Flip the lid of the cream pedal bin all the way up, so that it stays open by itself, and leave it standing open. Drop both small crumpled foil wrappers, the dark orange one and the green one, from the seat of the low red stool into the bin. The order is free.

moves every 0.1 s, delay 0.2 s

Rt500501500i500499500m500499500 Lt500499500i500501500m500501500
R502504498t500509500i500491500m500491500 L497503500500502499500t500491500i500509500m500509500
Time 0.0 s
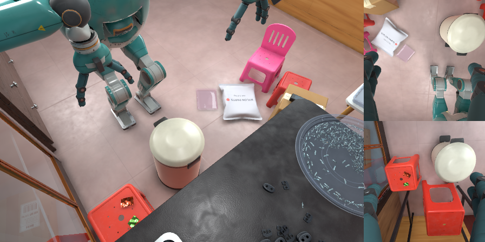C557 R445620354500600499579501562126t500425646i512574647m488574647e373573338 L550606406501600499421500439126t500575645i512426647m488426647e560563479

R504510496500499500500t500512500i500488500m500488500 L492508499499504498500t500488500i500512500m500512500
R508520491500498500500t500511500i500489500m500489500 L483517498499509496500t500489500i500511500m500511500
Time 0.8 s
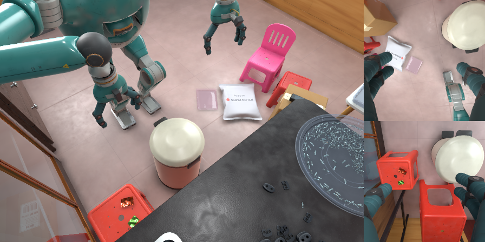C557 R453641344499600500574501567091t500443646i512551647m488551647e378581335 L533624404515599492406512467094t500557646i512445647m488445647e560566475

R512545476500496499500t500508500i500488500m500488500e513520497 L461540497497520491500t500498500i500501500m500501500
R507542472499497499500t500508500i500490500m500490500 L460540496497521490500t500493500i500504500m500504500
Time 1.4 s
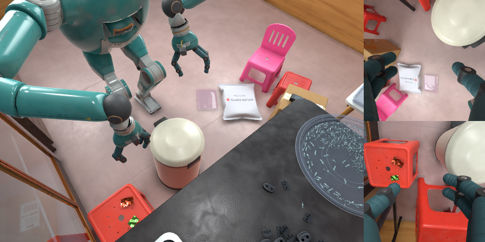C557 R459670326499600500568501574061t500457646i512535647m488535647e386594333 L508649401529592476406532510084t500551646i512450647m488450647e555572450

R489537463499499499500t500513497i500488497m500488497 L461540495497521490500e464531451
R489538463t500504499i500498499m500498499 L461540496497521490500e459534455
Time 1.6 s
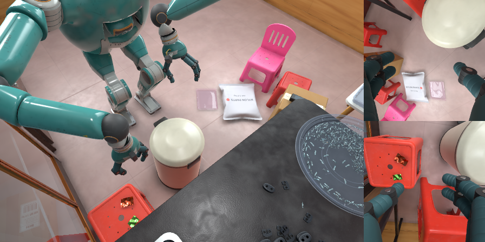C557 R457678318500600500567500574054t500462646i512533647m488533647e386598333 L499658400532589469411540523087t500553646i512448647m488448647e550578439

R489539462500499500500t500513498i500494499m500494499 L461540496497521491500e456534461
R491536461500499500500t500497501i500506501m500506501 L461540496497521491500
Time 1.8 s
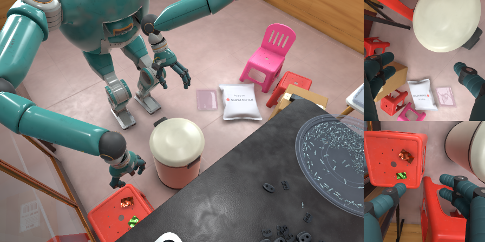C557 R454686310500600500567500575043t500467644i512527645m488527645e387602333 L491667398533586462419547536088t500553646i512448647m488448647e542584428

R493531462 L463539496496520491500
R495522465499499500500i500506501m500506501 L468535496496521490500
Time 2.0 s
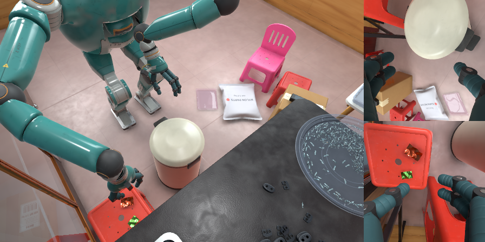C557 R452695302500600501566500575038t500472644i512527645m488527645e390607334 L482676397533583455429553546088t500553646i512448647m488448647e532592419

R498513468t500497501 L474531495497522490500
R501506475499499499500 L484524495497522490500
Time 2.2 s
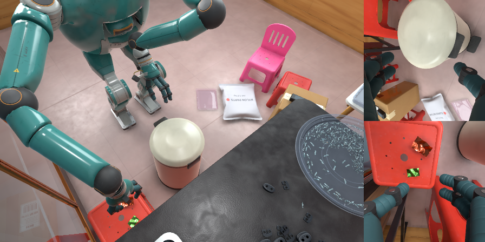C557 R450701294500600501566500575046t500468645i512531646m488531646e394612335 L475684396531579448441559555088t500553646i512448647m488448647e522599413

R501503483 L494516495497521490500
R500501490 L500509496498517492500
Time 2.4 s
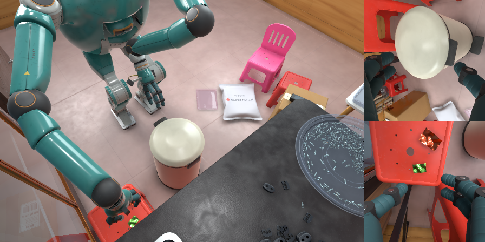C557 R450703289500600501565500576049t500466645i512532646m488532646e400616336 L470689395529576443452564560088t500553646i512448647m488448647e514604410

L502505497499512495500
L502502498499506497500
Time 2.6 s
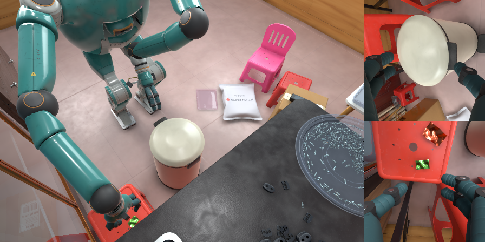C557 R450704285500600501565499576050t500466646i512532646m488532646e404618337 L469692394525573436467568565088t500553646i512448647m488448647e509605409

L501500499499502499500
hold
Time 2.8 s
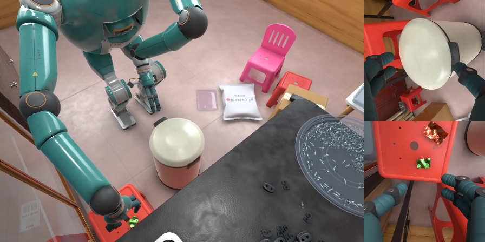C557 R450704284500600500565499576050t500466646i512532646m488532646e406618337 L469694393522571433478570567088t500553646i512448647m488448647e508605408

hold
R500501500 L500501500
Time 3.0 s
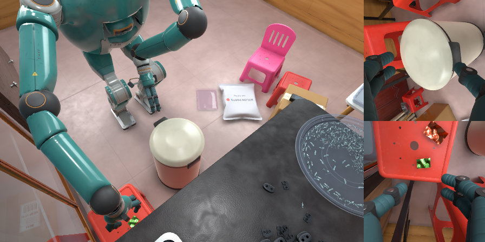C557 R450704284500600500565500576050t500466646i512532646m488532646e405618337 L469694393522570432479571567088t500553646i512448647m488448647e508604408

R500507500e499510500 L500506501e502507500
R500516501500500501500e495524499 L500514501501500500500e505518498
R500524501501500501500e492534497 L500522500e507528497
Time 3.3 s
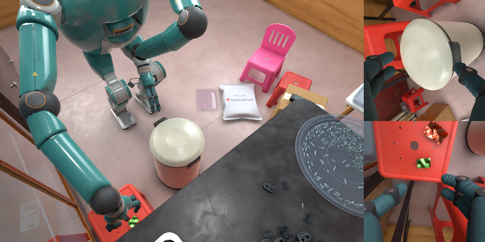C557 R450704284500600500565500576050t500466646i512532646m488532646e405618337 L469694393522570432478571567088t500553646i512448647m488448647e508604408

R499527500e492538497 L500526500e506533496
R499526499e493537498 L500526500e504533496
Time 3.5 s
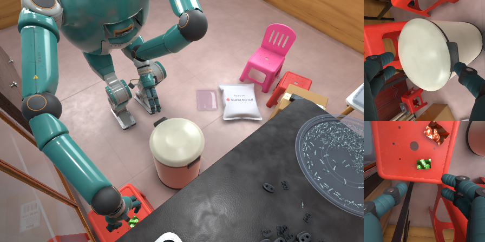C557 R450707284500600500565500576050t500466646i512532646m488532646e405623337 L469697393522571433478571567088t500553646i512448647m488448647e509608408

R500522499e492532497 L500522500e504528495
R501520499e492529496 L499520500e503526495
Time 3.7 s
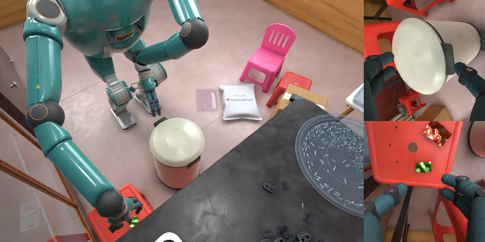C557 R450713284499600501565500576050t500466646i512532646m488532646e403631337 L469703393522571433478570568088t500553646i512448647m488448647e510616407

R500518500e491528495 L500518500e503525494
R500518500e491529496 L500519499e503525494
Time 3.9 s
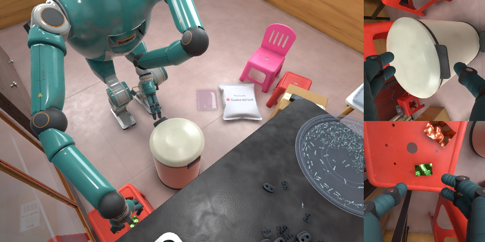C557 R450717284499600501565500576050t500466646i512532646m488532646e402638336 L469707393522571433478570568088t500553646i512448647m488448647e511622406

R500518500e492530497 L500519499e502525494
R500515499499500500500e492530497 L500516500e502523494
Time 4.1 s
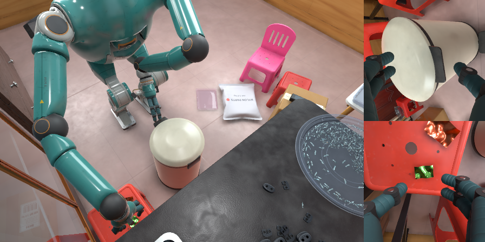C557 R450723284499600501565500576050t500466646i512532646m488532646e400645335 L469712393522571433478570568088t500553646i512448647m488448647e511628405

R501508499e492524498 L500510500e501517494
R500502500e496514500
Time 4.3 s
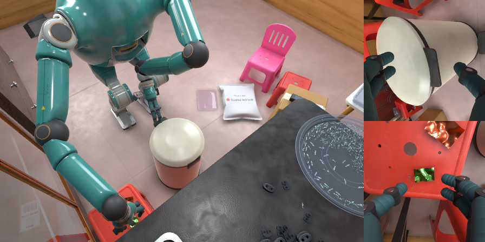C557 R450727284499600501565500576050t500466646i512532646m488532646e398651334 L469716393522571433478570568088t500553646i512448647m488448647e512634404

L500500500
hold
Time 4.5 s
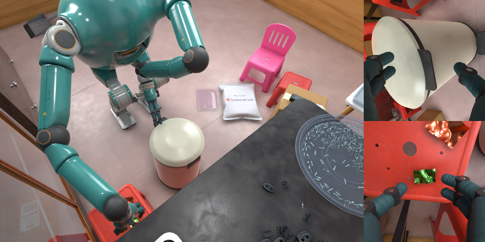C557 R450729284500600500565500576050t500466646i512532646m488532646e396657334 L469719393522571433478570568088t500553646i512448647m488448647e512638403

hold
hold
